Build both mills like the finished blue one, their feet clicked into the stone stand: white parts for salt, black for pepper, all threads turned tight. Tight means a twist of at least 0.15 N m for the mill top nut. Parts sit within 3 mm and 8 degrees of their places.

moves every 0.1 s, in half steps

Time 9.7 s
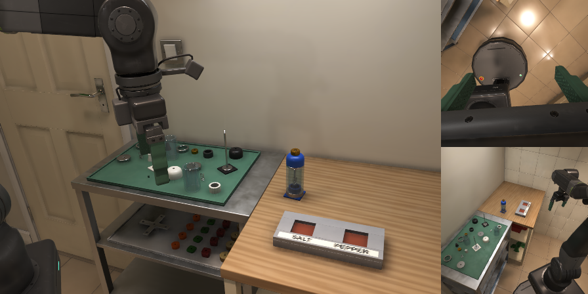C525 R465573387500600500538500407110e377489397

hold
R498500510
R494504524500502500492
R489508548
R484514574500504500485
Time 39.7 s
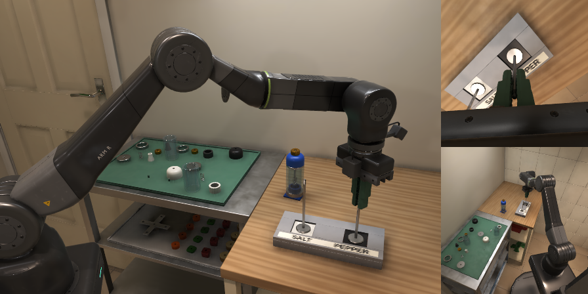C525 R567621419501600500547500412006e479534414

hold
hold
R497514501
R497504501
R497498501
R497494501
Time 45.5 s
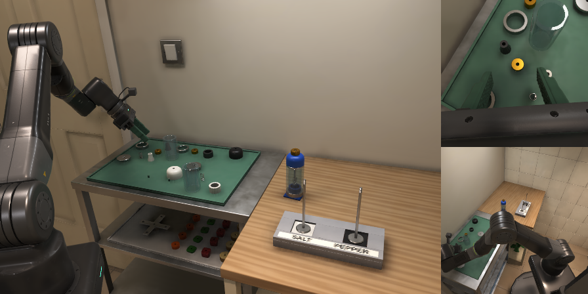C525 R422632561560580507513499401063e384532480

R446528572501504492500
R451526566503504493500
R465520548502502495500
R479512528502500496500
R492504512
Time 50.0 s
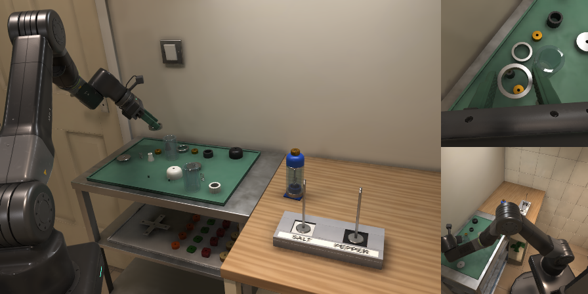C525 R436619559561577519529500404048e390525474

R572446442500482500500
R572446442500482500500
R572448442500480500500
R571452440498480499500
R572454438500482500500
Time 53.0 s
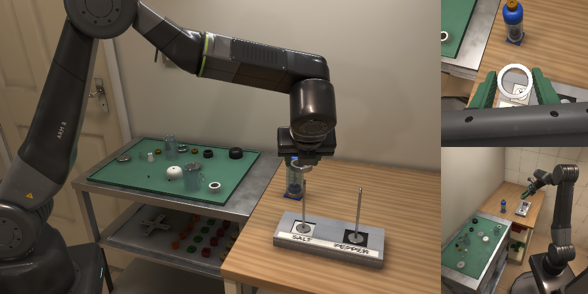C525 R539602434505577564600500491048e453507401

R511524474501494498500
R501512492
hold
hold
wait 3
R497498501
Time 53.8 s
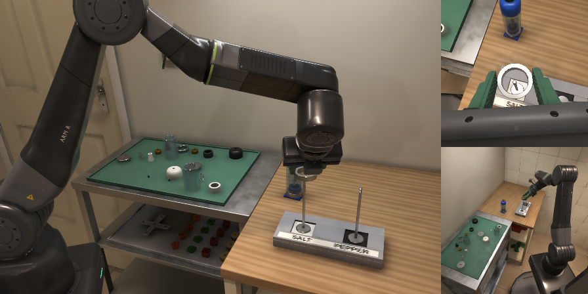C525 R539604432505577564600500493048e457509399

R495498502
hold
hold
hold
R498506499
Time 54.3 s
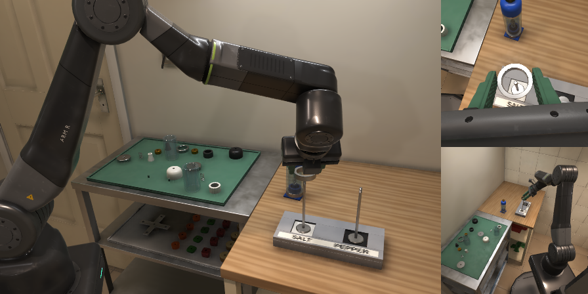C525 R539604432505577564600500493048e457509400

R498518499
R498534499
R497550501
R497566501500500500500
R498576499
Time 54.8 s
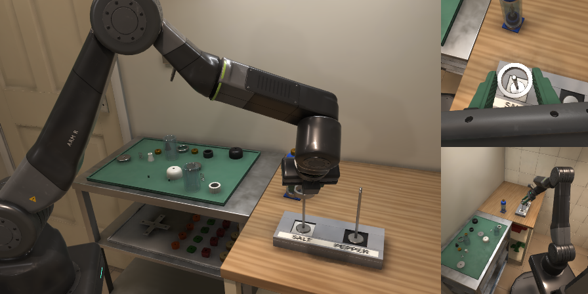C525 R539618433504577564600500493047e462513400

R498580499
R498578499
R498568499
R498556499
R498540499
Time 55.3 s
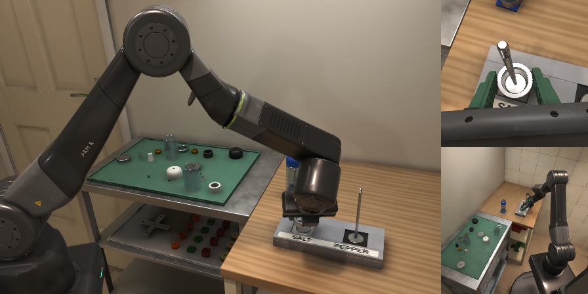C525 R539637432504577564600500493047e472523400

R496524500
hold
R498500499
hold
hold
R499504502
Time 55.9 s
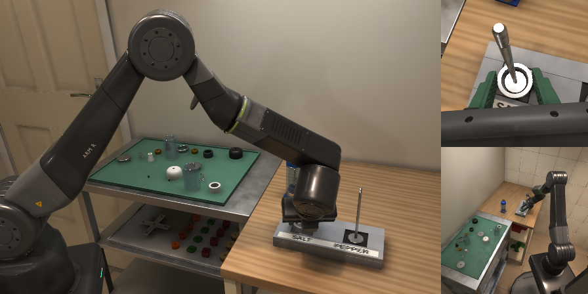C525 R539640432505577564600500493047e474524400

R499510502
R500508500
R498508499
hold
hold
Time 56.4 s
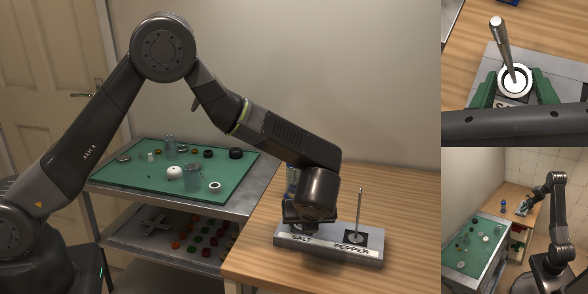C525 R539640432505576565600500493047e474525400

R497498501
R497492501
R496490500
hold
R498496499
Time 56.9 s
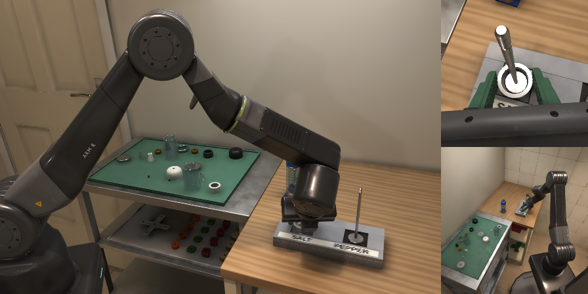C525 R539639432505577564600500493047e473524401

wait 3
R498498499
R499500497
R499504497
R498510499
R498508499
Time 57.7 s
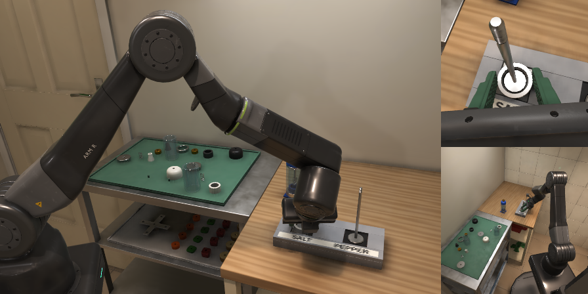C525 R539641432505577564600500493047e474525400

R497504501
hold
hold
R497500501500500500517
hold
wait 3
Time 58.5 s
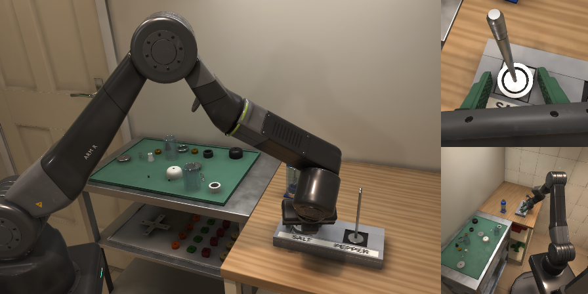C525 R539641432505577564600500493064e474525400

hold
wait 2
R497488492
R493474481
R475454473496504500500
R455440473491510500500
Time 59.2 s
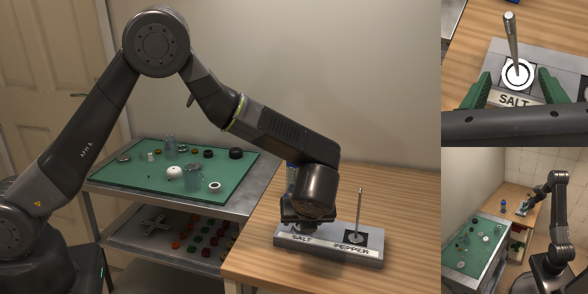C525 R537636429505577563600500492064e470521399

R431440487488514501500
R414452505483516503500
R405466521480518504500
R403476531483520503500
R405484536483520503500
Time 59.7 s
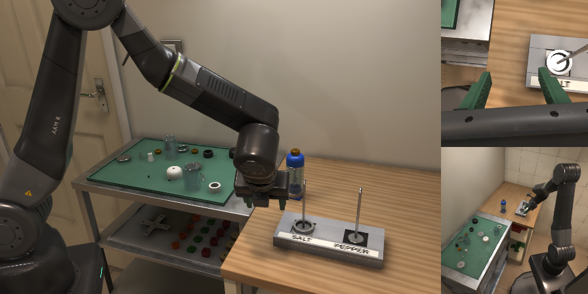C525 R514624431513586550597500475064e446502403

R405486541482520505500
R405488545484520506500
R407488546487520505497
R410490549489520506500
R412492555490520507496
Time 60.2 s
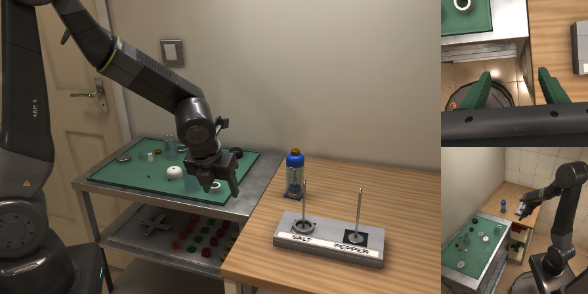C525 R489621443517593534590499457064e423494410

R414496560493522506500
R417498563496522505500
R420498567497522503500
R423500569499522502496
R426502572501522503500
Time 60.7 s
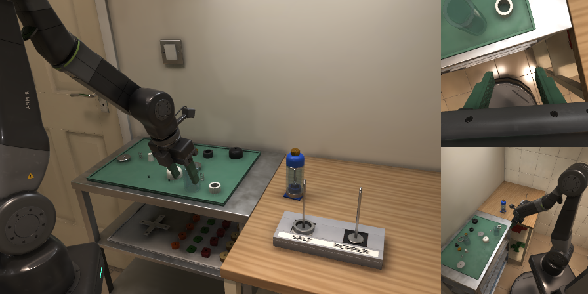C525 R466621461520595525580499440056e409492414

R431504576502522501497
R435508581503522499500
R439510582504522500496
R444512586506522496500
R447514588507522494497
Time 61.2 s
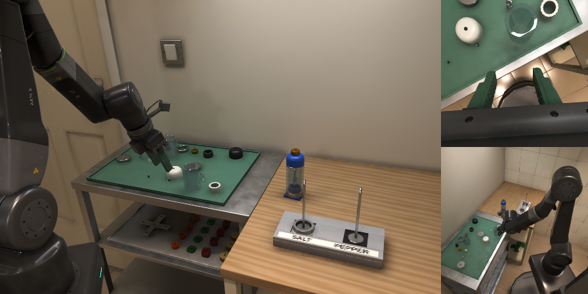C525 R448623484527594522566499425049e403494426

R453514591507522494500
R459516591508520493496
R463518593509520489500
R466518594510520487496
R470518596510520487500
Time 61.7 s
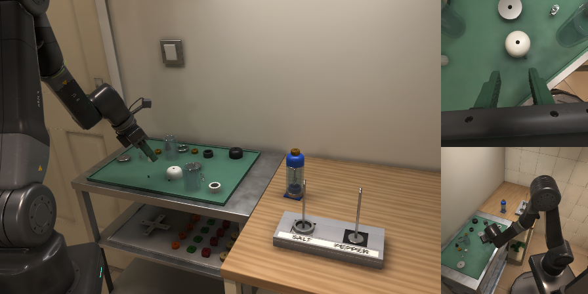C525 R437627507539590522552499415038e398502445

R471520594510520487496
R471520594509518484500
R471518594507518484496
R472518591507518485500
R475516581507516485500
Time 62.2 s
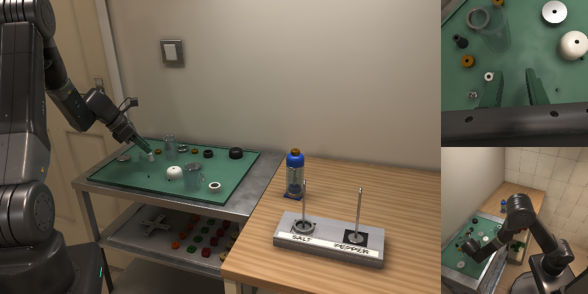C525 R428633537556580519533499406030e389517466

R483512558505510489500
R489506534502506495500
R496500514
hold
R501498498
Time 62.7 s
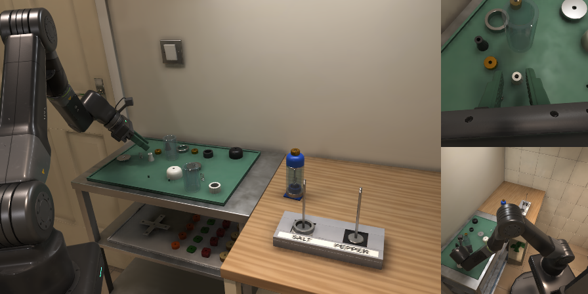C525 R425635546561577517528499404030e386524473

R501500498501500498500
hold
hold
R501498498
hold
R503498497
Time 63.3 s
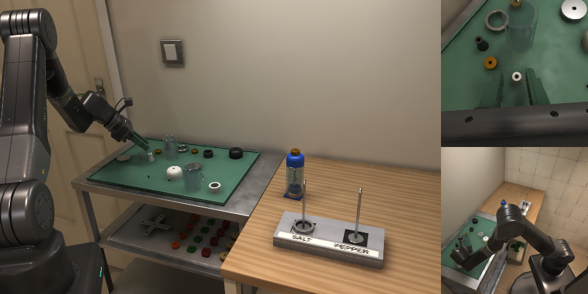C525 R425635546562576518528499404030e386524473

hold
R503498497
hold
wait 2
R503506499
R504514500
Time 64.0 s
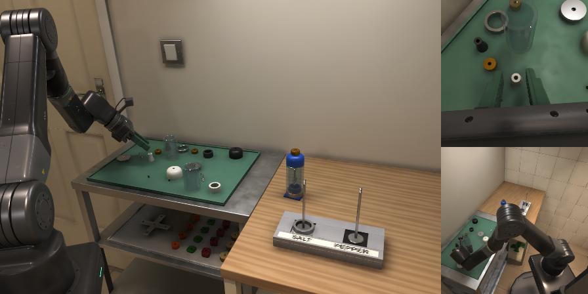C525 R426635546562576518528499404030e386524473

R509524500
R511530500
R509526500
R507516499
R505508498
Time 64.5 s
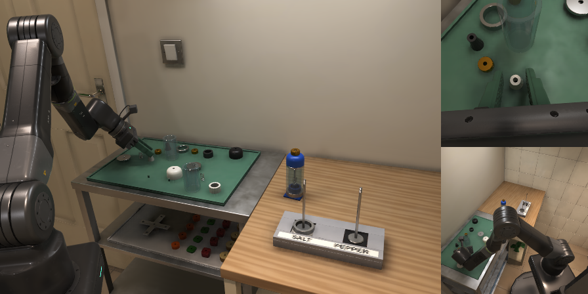C525 R428642546562576518528499404030e387528477

hold
hold
R501498498502500501470
hold
hold
hold
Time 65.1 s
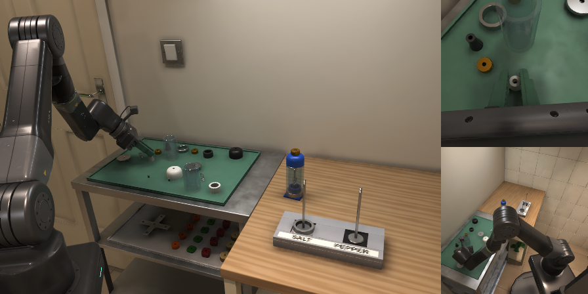C525 R428642546562576518528500404013e388528477

hold
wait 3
R502488495499500502500
R509474489498498504500
R526458472497492507500
R540450454495486511500
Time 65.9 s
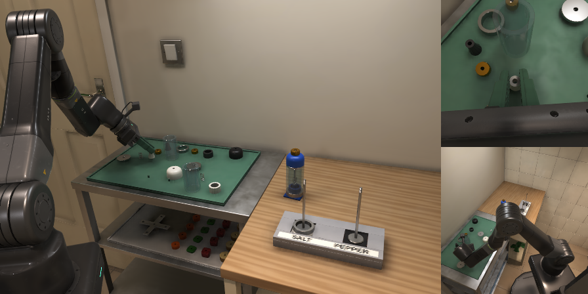C525 R431637543559578519530500405013e390523473

R551448444495484515500
R558450438495482515500
R561454433493480516500
R562456431491480516500
R562458431491480516500
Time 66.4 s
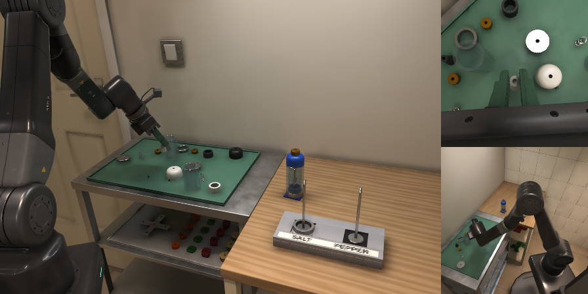C525 R446624526543587523547500412013e402507453

R562460431491480516500
R562460431490480513500
R563460432491480511500
R564462430491480509500
R565464428492480507500
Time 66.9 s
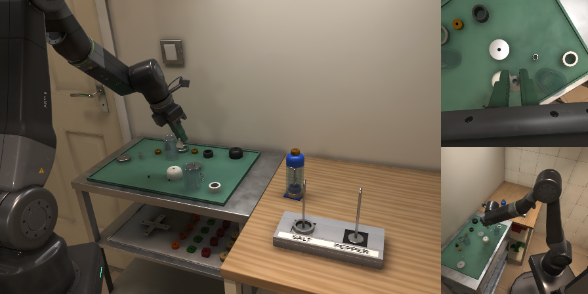C525 R464614508527593523563501422013e410499436

R566466427493478506500
R568468427494478504500
R568472427495478502500
R570474428498478499500
R570476428501478498500
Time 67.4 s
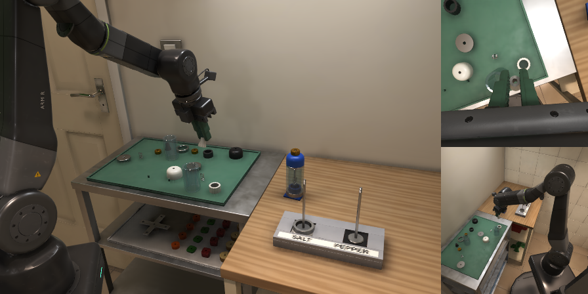C525 R483606488519595524578501437013e416495424

R570476426501478498500
R570478428502478496500
R570482428504478495500
R571484429509478495500
R572486427511478494500
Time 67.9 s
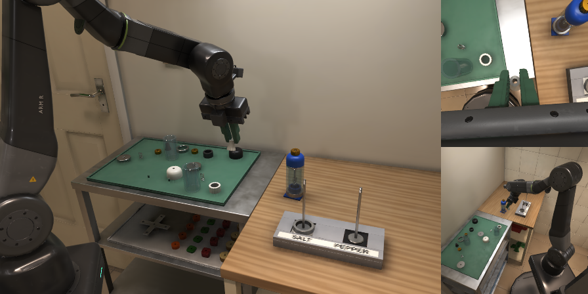C525 R502600469516593532589501455013e423495416

R570488428512478492500
R569488430514478493500
R571492431516478494500
R571494429518478495500
R571496429519478493500
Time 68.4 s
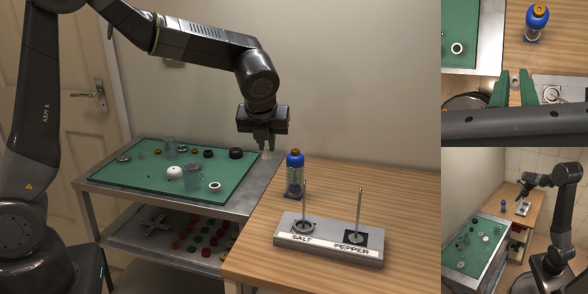C525 R520598451513588547596501473013e436498408

R568498432520478494500
R562504436520480496500
R555512441517482497500
R538516460512488499500
R520518480506494501500
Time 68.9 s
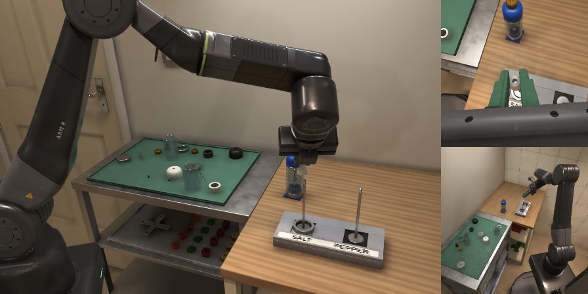C525 R539600433505577563600500492013e454507400

R505510494
R498502499
hold
hold
hold
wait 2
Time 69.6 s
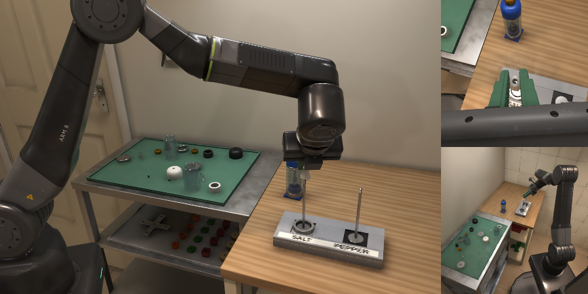C525 R540602432504577564600500493013e456509399

R495500502
hold
hold
hold
R498508499
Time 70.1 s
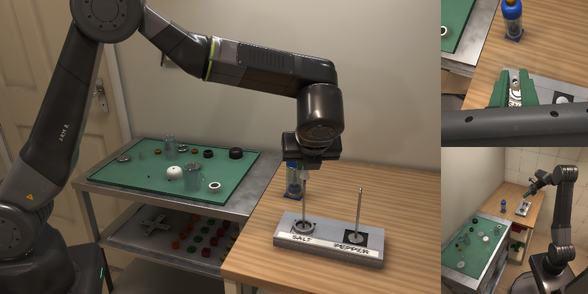C525 R539602433504577564600500493013e456509400

R498516499
R498512499
hold
hold
R497506501
R497516501
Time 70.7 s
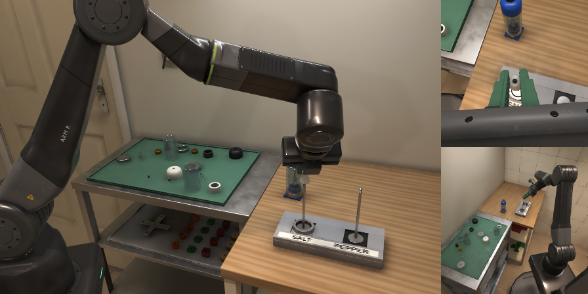C525 R539605433504577564600500493013e457510400

R497534501
R498548499
R498562499
R498568499
R498572499
